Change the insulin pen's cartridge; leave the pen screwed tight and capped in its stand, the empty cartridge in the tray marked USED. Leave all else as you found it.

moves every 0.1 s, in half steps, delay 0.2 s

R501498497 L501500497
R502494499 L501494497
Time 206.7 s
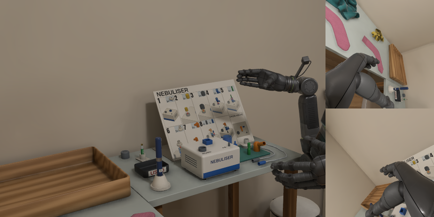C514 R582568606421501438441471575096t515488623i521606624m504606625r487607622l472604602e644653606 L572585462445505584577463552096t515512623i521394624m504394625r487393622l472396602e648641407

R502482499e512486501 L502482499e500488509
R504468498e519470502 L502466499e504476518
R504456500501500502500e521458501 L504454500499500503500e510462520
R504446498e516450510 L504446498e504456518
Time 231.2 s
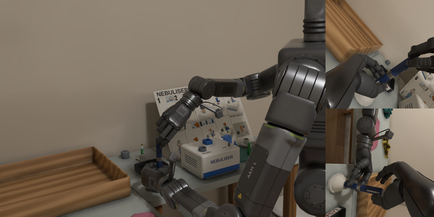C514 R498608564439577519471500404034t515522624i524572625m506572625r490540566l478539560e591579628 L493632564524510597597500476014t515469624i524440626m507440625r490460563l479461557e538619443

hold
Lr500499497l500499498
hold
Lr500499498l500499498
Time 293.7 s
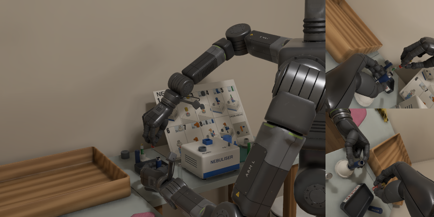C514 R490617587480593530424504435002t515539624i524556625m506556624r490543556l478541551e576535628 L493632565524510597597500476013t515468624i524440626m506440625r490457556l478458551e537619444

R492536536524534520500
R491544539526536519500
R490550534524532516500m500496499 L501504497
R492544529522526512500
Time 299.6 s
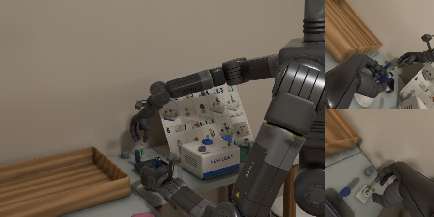C514 R475628632501600500425501566027t515526624i524568626m507568625r490540566l479539560e571562624 L493632565524510597597500476013t514468624i524440626m506440625r490457556l478458551e537619444

R503502498
R503508498t500501500i500499500
R503518498m500499500
R502526496e497506495
R502530496
R502528496
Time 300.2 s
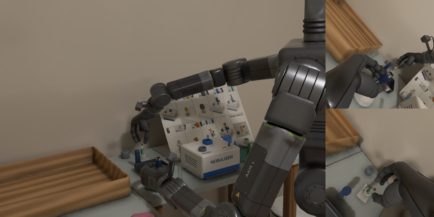C514 R476630632501600500425501566026t515527624i524567626m507568625r490540566l479539560e571563623 L493632565524510597597500476013t514468624i524440626m506440625r490457556l478458551e537619444

R502522496
R501514497
hold
hold
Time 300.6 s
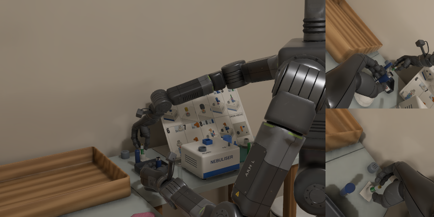C514 R476636631501600500425501566025t515527624i524567626m507567625r490540566l479539560e570565622 L493632565524510597597500476013t514468624i524440626m506440625r490457556l478458551e537619444

hold
Rt500505500i500494500m500496500
hold
Rt500505500i500493500m500495500
Rt500505500i500493500m500495500
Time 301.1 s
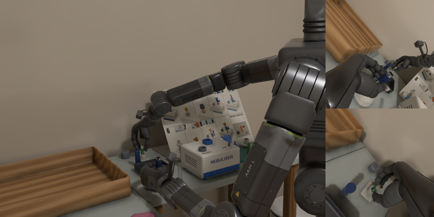C514 R476637631501600500425501566023t515528624i524565626m507566625r490540566l479539560e570566622 L493632565524510597597500476013t514468624i524440626m506440625r490457556l478458551e537619444

Rt500504500i500493499m500495500
Rt500505500i500493499m500495500
Rt500505500i500494500m500495500
Rt500501500m500495500
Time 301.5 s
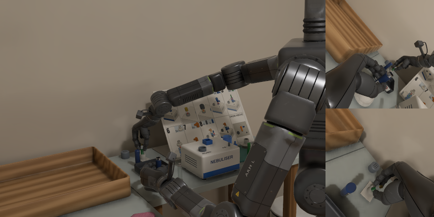C514 R476637631501600500425501566008t515534625i524556626m507559625r490540566l479539560e570566622 L493632565524510597597500476013t514468624i524440626m506440625r490457556l478458551e537619444

Rt500504499i499499499m500499499
Rt501509497i498498498m499498498r500500498l500500498
Rt501514495i498497497m499496497r500500497
Rt501511496i499500498m500496498l501500497
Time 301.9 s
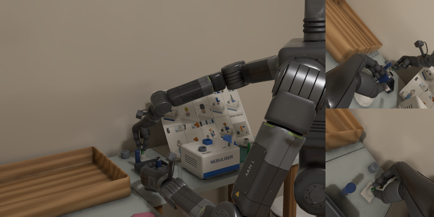C514 R476637631501600500425501566003t515535625i524551626m507556626r490540566l479539560e570566622 L493632565524510597597500476013t514468624i524440626m506440625r490457556l478458551e537619444

Rt501507497m500496498r500500497
Rt501505498i500498499r500500497l501501498
Rr500500497l500500498
Rt500505499r500500497l500500498
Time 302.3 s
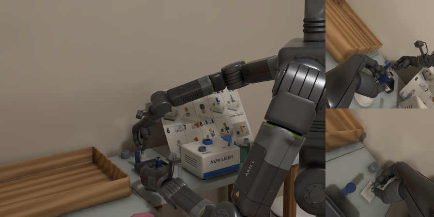C514 R476637631501600500425501566002t515539623i523553625m506558625r490540562l479539556e570566622 L493632565524510597597500476013t514468624i524440626m506440625r490457556l478458551e537619444

hold
Rt500506498m500495498r500501497l500501498
R502496499t500507498l500501498
R502494499i499497499m500494498l500501498
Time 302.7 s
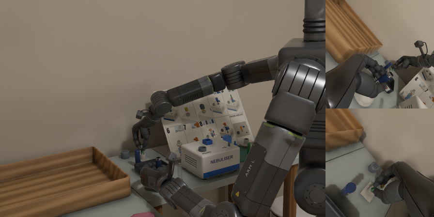C514 R476637631501600500425501566002t516538624i524552625m506557625r491540559l479540554e570566622 L493632565524510597597500476013t514468624i524440626m506440625r490457556l478458551e537619444

R500486500t499507498r499501499
R499478498l500501499
R501470497r499501499l500501499 Lt500478492
R502466499t500508498r500501499
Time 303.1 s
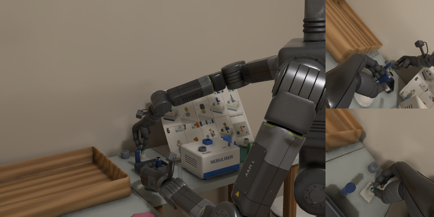C514 R476636631501600500425501566001t515538624i524552625m506557625r490541557l479541552e570565622 L493632565524510597597500476013t514468624i524440626m506440625r490457556l478458551e537619444

R502466499t500508497m499493497r500502499
R502474499
R502484499t500508497i499497499
hold
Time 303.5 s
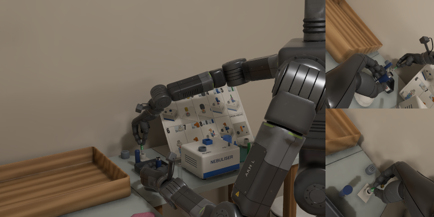C514 R476630631501600500425501566001t515538624i524552625m506557625r490542556l478542551e571563623 L493632565524510597597500476013t515468624i524440626m506440625r490457556l478458551e537619444

hold
Rt499509497
hold
R501496497
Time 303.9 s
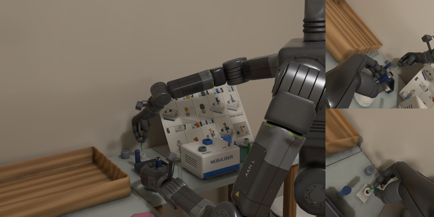C514 R476628632501600500425501566001t515538624i524552625m505557625r490543556l478542551e571562624 L492632565524510597597500476013t515468624i524440626m506440625r490457556l478458551e537619444

R502492492500492500500
R503484486500480500500
R507472477500462500500
R510462466498448501500e531478523
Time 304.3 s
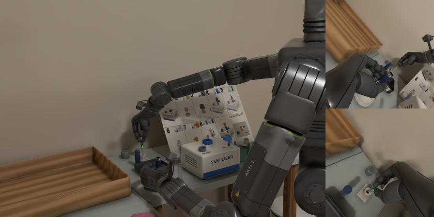C514 R476628631501600500423501564001t515538624i523552625m505557625r490543556l478542551e572562624 L492632565524510597597500476013t515468624i524440626m506440625r490457556l478458551e537619443

R511454458498436501500e534474524
R514450454498428501500e530474522
R514450454500428500500
R513454452500430500500
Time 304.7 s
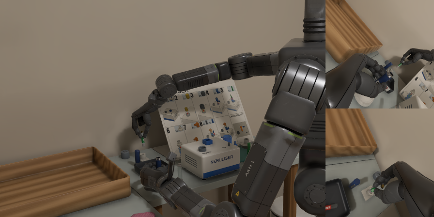C514 R478619623500600500403501524001t515538624i523552625m505557625r490543556l478542551e578557629 L493632565524510597597500476013t515468624i524440626m506440625r490457556l478458551e537619443

R515460441498434501500
R519470432498436501500
R522478418500440500500t499508497m500493496
R524486410500442500500
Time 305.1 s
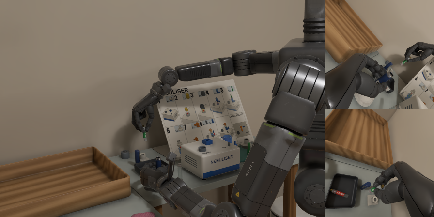C514 R481611612500600499403500477001t515538624i523552625m505557625r490543556l478542551e581556631 L493632565524510597597500476013t515468624i524440626m506440625r490457556l478458551e537619444

R524488403499444498500
R526490402499444498500e482502490
R526490402497444499500e475500487
R526490404498446501500
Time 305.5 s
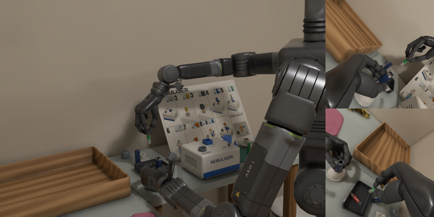C514 R485609595501600500416500445001t515538624i523551625m506557625r490543556l478542551e579557630 L493632565524510597597500476013t515468624i524440626m506440625r490457556l478458551e537619444

R526492404500446500500
R524496410500452500500
R520502429499466498500
R513508452499480498500
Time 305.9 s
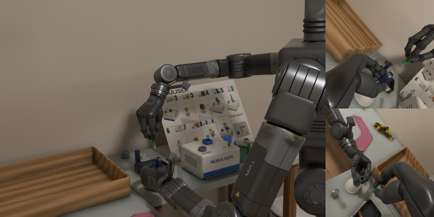C514 R491608576500600500443500418001t515538624i523551625m506557625r490543556l478542551e574558627 L493632565524510597597500476013t515468624i524440626m506440625r490457556l478458551e537619444

R508510474
R505508485
hold
hold
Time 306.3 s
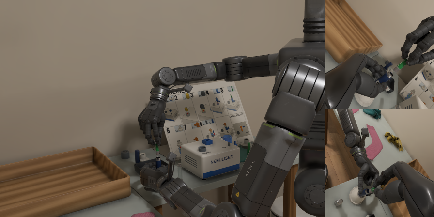C514 R493610567501600499454500411001t515538624i523551625m506557625r490543556l478542551e570560624 L492632565524510597597500476013t515468624i524440626m506440625r490457556l478458551e537619444

hold
R507500503493500511500
R513502506489500521500t498508498
R513504506492500517500
R506502501
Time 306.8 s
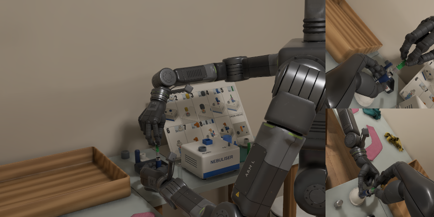C514 R493610567499600498454497411001t515538624i523551625m506557625r490543556l478542551e571561624 L492632565524510597597500476013t515468624i524440626m506440625r490457556l478458551e537619444

R501504497
R498506497
R501508497
R502506499
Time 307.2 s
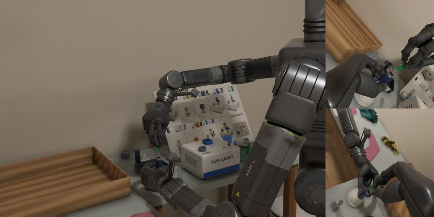C514 R494611567491599494455491411001t514538624i523551625m506557625r490543556l478542551e576563627 L493632565524510597597500476013t515468624i524440626m506440625r490457556l478458551e537619444

R502506499
R500508500
R500508500500500500500
hold
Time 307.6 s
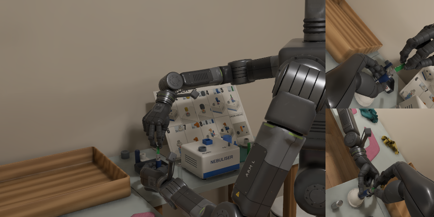C514 R494612567491599494455490411001t514538624i523551625m506556624r490543556l478542551e576564626 L493632565524510597597500476013t515468624i524440626m506440625r490457556l478458551e537619444

hold
R502506499
R502502499
R502498499
